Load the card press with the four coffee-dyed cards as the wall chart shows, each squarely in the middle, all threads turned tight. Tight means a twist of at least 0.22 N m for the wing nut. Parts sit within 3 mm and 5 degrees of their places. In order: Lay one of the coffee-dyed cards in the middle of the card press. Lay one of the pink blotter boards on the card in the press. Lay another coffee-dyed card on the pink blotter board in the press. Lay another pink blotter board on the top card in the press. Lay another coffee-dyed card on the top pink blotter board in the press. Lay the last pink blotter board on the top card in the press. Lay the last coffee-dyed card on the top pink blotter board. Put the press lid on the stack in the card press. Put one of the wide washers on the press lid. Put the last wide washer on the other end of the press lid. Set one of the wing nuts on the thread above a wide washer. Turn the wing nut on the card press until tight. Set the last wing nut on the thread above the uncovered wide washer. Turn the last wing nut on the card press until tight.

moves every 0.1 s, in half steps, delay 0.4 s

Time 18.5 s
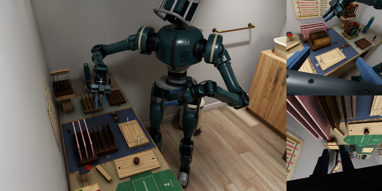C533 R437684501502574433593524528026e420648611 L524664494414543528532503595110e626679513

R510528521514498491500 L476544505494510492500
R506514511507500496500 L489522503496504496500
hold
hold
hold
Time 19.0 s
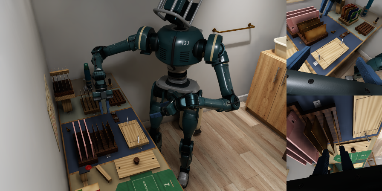C533 R442699510516587454593503538026e420650610 L511685497425555537548506588110e614682511

R505512489
R512526476
R516538468
R516540466
R518542464
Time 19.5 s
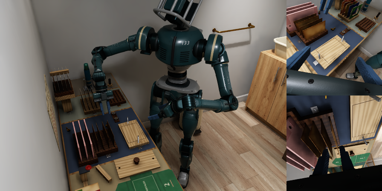C533 R443701512518588456593500538026e420650610 L509688497427557538550507587110e612682511

R518540464500498500500
R516538468e513520466
R514530474
R508518486
hold
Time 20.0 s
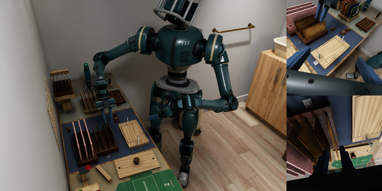C533 R447711503518588456593500538026e423658601 L509688497427557538549507587110e612682511

hold
hold
R500500500500500500474
hold
hold
hold
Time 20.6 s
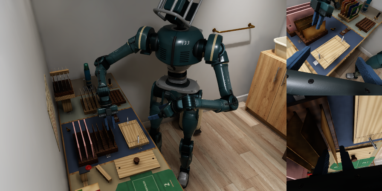C533 R450717498518588457592500539026e426662596 L509688497427557538549507587110e612682511

hold
hold
hold
hold
R506492503
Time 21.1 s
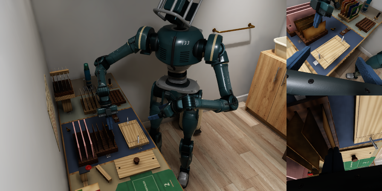C533 R449717498518588456592500539000e426662596 L509688497427557538549507587110e612682511

R506480503
R510466504499500501500
R519456507497500509500
R529458513495500517500
R537470519492500523500
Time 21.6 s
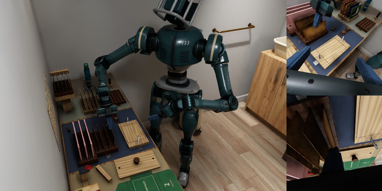C533 R449716498517588456592501539000e426662596 L509688497427557538550506587110e612682511

R539486520489500529500
R542498520487500531500
R542506520487500531500
R542512520487500531500
R540514519487500531500
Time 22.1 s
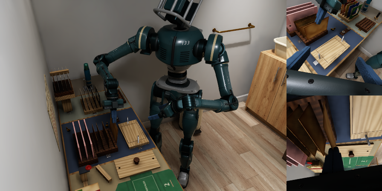C533 R456707501503587451591518538000e425660597 L509688497427557538550507587110e612682511

R540516519487500531500
R537518519488500533500
R534518519487498534500
R536520518485498533500
R537524519487500531500
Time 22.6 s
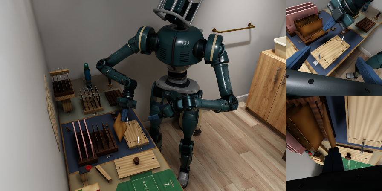C533 R467710507479578441581548534000e429667597 L509688497427557538550507587110e612682511

R537528519488500533500
R537530516487500534500
R540532516485500533500
R540532516487500531500e548534485
R534530513489500529500
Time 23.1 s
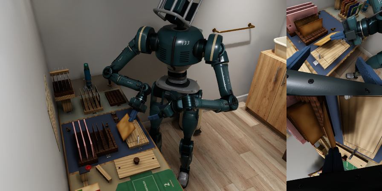C533 R477716512457560432562574526000e438679595 L509688497427557538550507587110e612682511

R523522508491500521500
R514514505495498511500
R506506503
hold
R500500500500500500500
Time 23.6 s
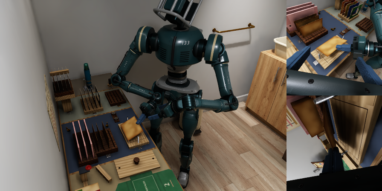C533 R487724516443537426538591516000e451689591 L509688497427557538549507587110e612682511

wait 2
R496506499
R494512497
R493514499501502499500
R496514499
hold
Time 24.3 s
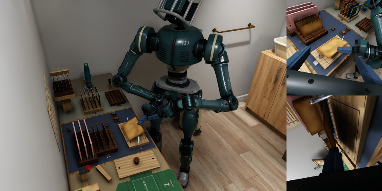C533 R488725517443533425535593515000e454690591 L509688497427557538549507587110e612682511

hold
R500500500
hold
R500500500500500500540
R500500500500500500540
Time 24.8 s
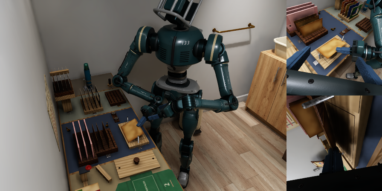C533 R487728516442534426535592515000e454691591 L509688497427557538549507587110e612682511

R500500500500500500540
hold
hold
hold
hold
hold
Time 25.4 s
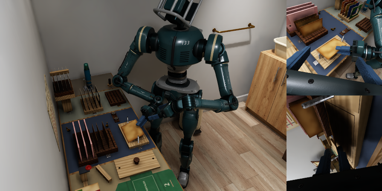C533 R487729516442534426536592515022e454691591 L509688497427557538549507587110e612682511

hold
R507500504
R517500508
R531498513
R543496516
R540484516501500496500
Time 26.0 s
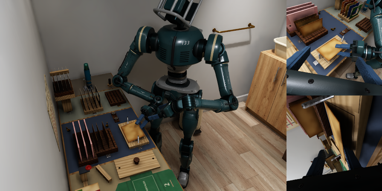C533 R487728516442534426536592515044e454691591 L509688497427557538549507587110e612682511

R529472511504500490500
R499460499508500480500e477488498
R466452484511500471500e450472500
R437458470513500469500e431458509
R420466462513500469500e424448513
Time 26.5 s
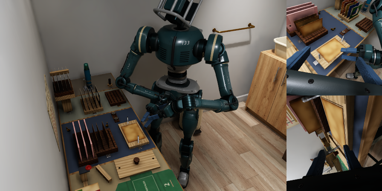C533 R496726520443536426538591516044e459693591 L509688497427557538549507587110e612682511

R411470460513500469500e424440516
R408470460512500467500e427434519
R410472461512502467500e435432519
R411472463515502467500
R413472461515500467500
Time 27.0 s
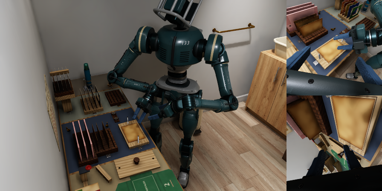C533 R482715514456558432560576525044e446685593 L509688497427557538549507587110e612682511

R413470461513500466500
R413472461512500467500
R413472461513500469500
R413474461515500467500
R414478463513500466500
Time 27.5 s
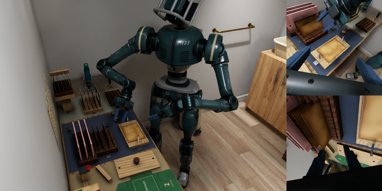C533 R458707502477577440580550533044e429667597 L509688497427557538549507587110e612682511

R416492464513500466500
R419508467512500467500
R437516473509500473500
R457516484508500483500
R477510492505502491500
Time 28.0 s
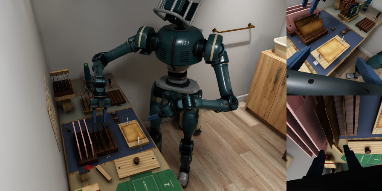C533 R433700491502587450591519538044e423656595 L509688497427557538549507587110e612682511

hold
hold
R500500500499500501500
hold
R499502501500500500482
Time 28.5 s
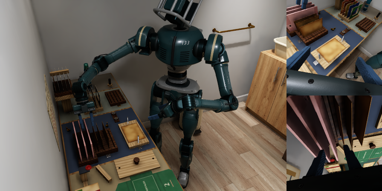C533 R421703486518588457592499538044e426656584 L509688497427557538549507587110e612682511

R499512501
R499522501
R499532499
R496538499
R499534499
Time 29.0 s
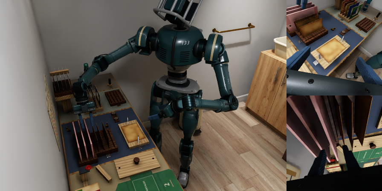C533 R421703486518588457592500538035e426656584 L509688497427557538549507587110e612682511

R499526499
R499516501
hold
R500500500
hold
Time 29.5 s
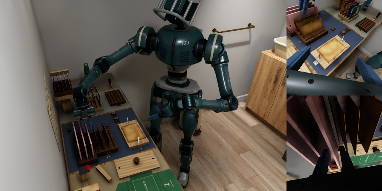C533 R420712486518588457592500538026e427659583 L509688497427557538549507587110e612682511

R500500500500500500474
R500500500
hold
hold
hold
hold
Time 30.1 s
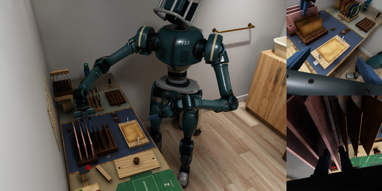C533 R420713486518588457592500538019e428659583 L509688497427557538549507587110e612682511

R503496500
R501478499
R503456500500500500500
R509430503497500506500
R517416508496500513500
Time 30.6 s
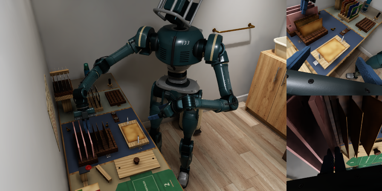C533 R420713486518588456592500538005e428659583 L509688497427557538550507587110e612682511

R527416512491500521500
R536426515488500530500
R544438517485500533500e484478534
R551446519485500533500e487480529
R566470527488500530500
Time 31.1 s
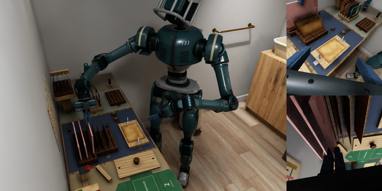C533 R423697487511588454592508538005e425655586 L509688497427557538550507587110e612682511

R580492535488500530500
R587510539488498530500
R592516540489498529500
R593518539489500529500
R587520536488500530500
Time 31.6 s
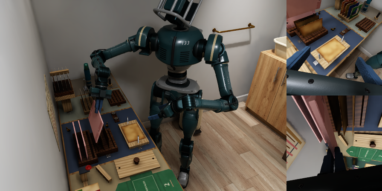C533 R437684493485581443585540534005e421650595 L509688497427557538550507587110e612682511

R577530532487498531500
R566538529487500534500
R557544527485500536500
R553548523485500536500
R553552523485498536500
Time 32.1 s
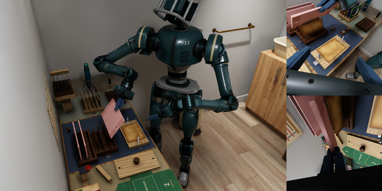C533 R461689504464567435570566529005e425660592 L509688497427557538550507587110e612682511

R549550521485498536500
R546552522485500536500
R544554520487500534500e560552504
R543556519487498534500e566558521
R540554519487498534500e567554531
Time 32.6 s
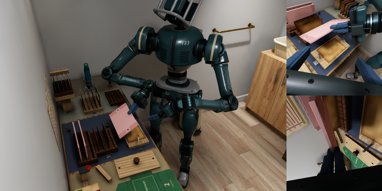C533 R477702511446542427544588518005e438676587 L509688497427557538550507587110e612682511

R530540515488498527500e554540530 L500500500
R520528511491500519500e540526524
R509514505496500510500e520514514
hold
hold
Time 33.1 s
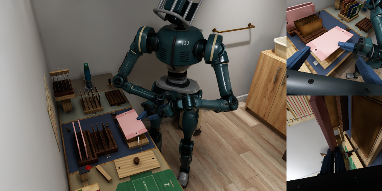C533 R488717517437513423514599506005e455690589 L509688497427557538550507587110e612682511

hold
R500502500 L500500500
R499508501499500499500
R499510501e507506513
R499510501e510508515
R500510500e510506512
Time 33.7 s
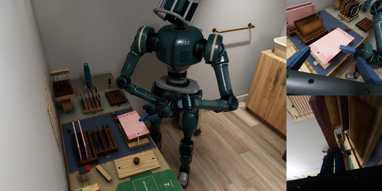C533 R490720518437507423507600503005e460694593 L509688497427557538549507587110e612682511

R500512500e509504508
R500512500
R500512500501500499500
R500512500503500494500
R499512501503500494500
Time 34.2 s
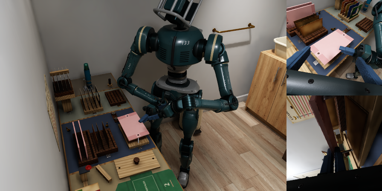C533 R489723518437507423508600502005e462695595 L509688497427557538550507587110e612682511

R499512501503502494500
R499514501501502493500
R500514500503500491500
R500514500504500493500
R500512500503500494500
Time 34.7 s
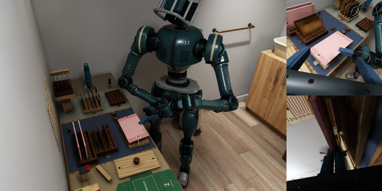C533 R489726518437511423512599504005e462696596 L509688497427557538549507587110e612682511

R500512500503500494500
R500512500503500494500
R500508500501500496500
hold
hold
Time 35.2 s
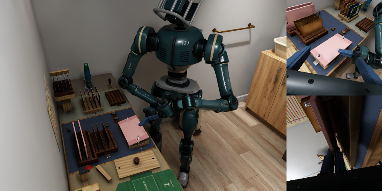C533 R489730518437517424518598507005e463696597 L509688497427557538549507587110e612682511

R500502500501500499514
hold
hold
hold
R501500501
R509500503
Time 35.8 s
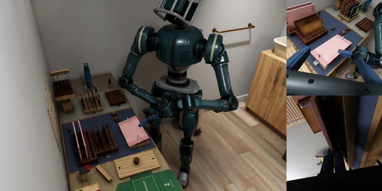C533 R489731518437519424521598508005e463696597 L509688497427557538549507587110e612682511

R519498507
R530496512
R534490513500498497500
R526474511503500491500
R509462503507500484500
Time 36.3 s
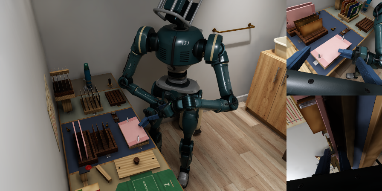C533 R490731518438520424521597508019e463696597 L509688497427557538549507587110e612682511

R486458492511500474500e466486501
R468460484512500470500
R457468478513500469500
R448476476515500467500
R448478476513500469500
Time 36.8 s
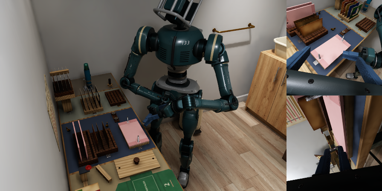C533 R496726521439526425528596511019e465697599 L509688497427557538549507587110e612682511

R450478474512500467500
R451478476512502467500
R448478476515502467500
R450480477515500467500
R450478474513500466500
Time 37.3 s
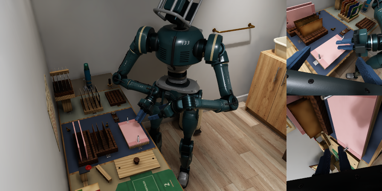C533 R485718515452552430554581522019e452690600 L509688497427557538549507587110e612682511

R450478474513500466500e453454497
R450480477513500469500
R450480477515500467500
R450480477515500467500
R448482476513500466500
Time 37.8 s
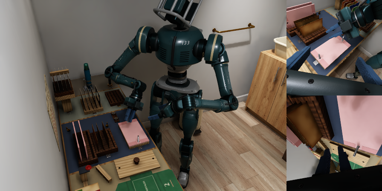C533 R471711508471573438576557531019e439680600 L509688497427557538549507587110e612682511

R444488475513500466500
R438500472513500466500
R437512473512500470500
R450516480509500476500
R466514487507500484500
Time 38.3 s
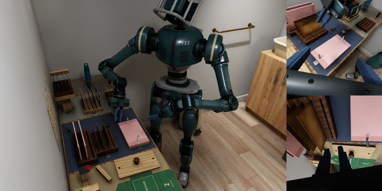C533 R457706502496585448589527537019e430670599 L509688497427557538549507587110e612682511

R484506493
hold
R500500500500500500500
hold
hold
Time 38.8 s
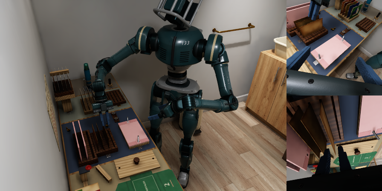C533 R443708495517588456592501538019e429667594 L509688497427557538549507587110e612682511

R500518500
R501536501
R501544501
R501540501
R501524501
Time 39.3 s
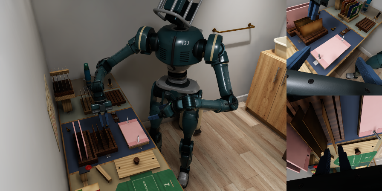C533 R442708495518588457592500538019e429667594 L509688497427557538549507587110e612682511

hold
hold
hold
R500500500500500500481
hold
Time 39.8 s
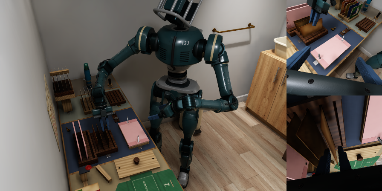C533 R443717495518588457592500538019e431670594 L509688497427557538549507587110e612682511

hold
hold
hold
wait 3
R506492503
R506478503
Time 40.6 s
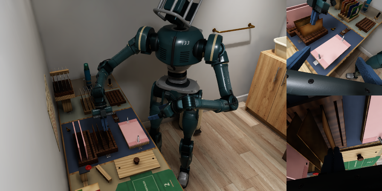C533 R442717495518588456592500538001e431670594 L509688497427557538550507587110e612682511

R513462504499500501500
R524454509495500511500
R536460518492500520500
R544476523491500527500
R549492524488500533500
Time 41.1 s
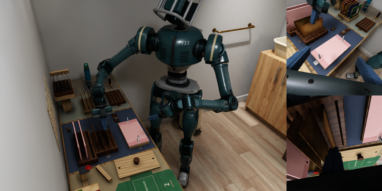C533 R442715495517588456592501538000e430669595 L509688497427557538550506587110e612682511

R553502526487500534500
R556508526485500533500
R557512527487500534500
R554516527487500534500
R553518526485500536500
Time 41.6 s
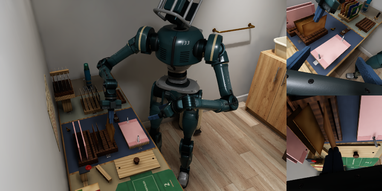C533 R451707500498586449589525537000e429668599 L509688497427557538550507587110e612682511

R553518526485500536500
R552518524485500536500
R549522521485498536500
R547528520485498536500
R546532519485500536500
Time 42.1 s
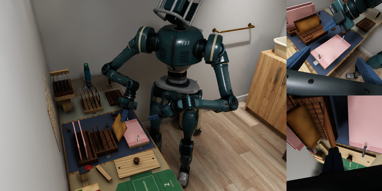C533 R467711507472573438576556532000e437678601 L509688497427557538550507587110e612682511

R543534519485500536500
R537534516485500533500
R530534512489500526500
R519528507493498516500
R507518501
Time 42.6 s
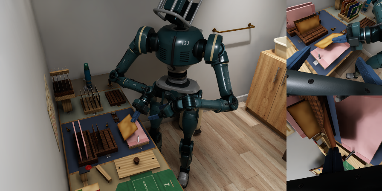C533 R480718513451551429553582522000e449689601 L509688497427557538550507587110e612682511

R500510500499500501500
hold
hold
R500500500
hold
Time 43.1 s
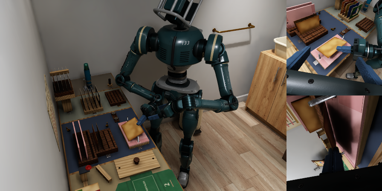C533 R487726516443534425536592515000e458694601 L509688497427557538550507587110e612682511

hold
R499502499
hold
R497502500
hold
R500500500
hold
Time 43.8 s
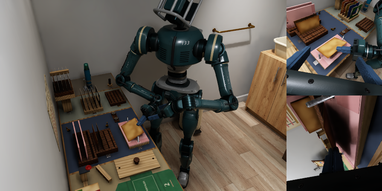C533 R486727516443534426536592514000e458694601 L509688497427557538549507587110e612682511

R500500500500500500540
R500500500500500500540
R500500500501500501540
R500500500503500500535
hold
hold
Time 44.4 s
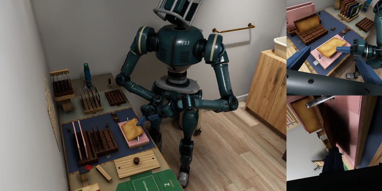C533 R486727516442534425536592514000e458694601 L509688497427557538549507587110e612682511

hold
hold
R504500501e500500494
R511500505e506502494
R524500509e514506497
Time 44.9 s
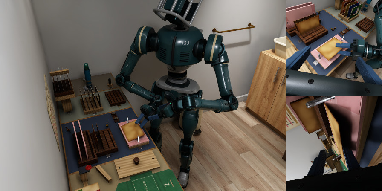C533 R486727516443535426536592515044e458694601 L509688497427557538549507587110e612682511

R537500516
R541492517499500499500
R540482516500500494500
R520470508505502486500
R490458496509502479500
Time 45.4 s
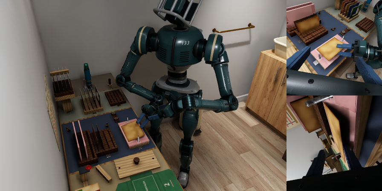C533 R489727517443535426536592515044e459695600 L509688497427557538550507587110e612682511

R458454480512500473500
R431464468512500473500
R417472462511500471500e429458499
R413476461511500471500e426450499
R411476460512500470500
